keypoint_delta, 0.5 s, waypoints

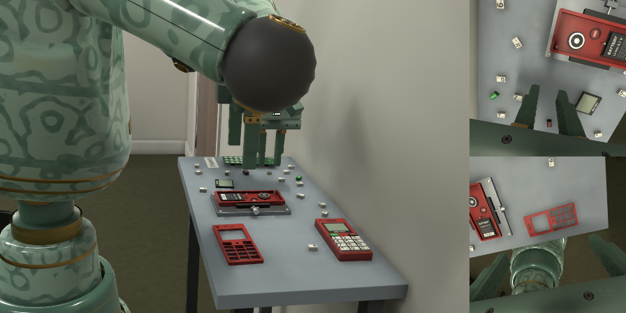R 26 248 797, 0 100 1, 19 0 -98, 110. L 95 347 1050, 0 100 0, -98 0 -20, 25. Base. Camera 1196, 2 31 95, 100 -6 0

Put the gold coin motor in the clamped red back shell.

R500500500 L514521597504501501495501500 B500500500
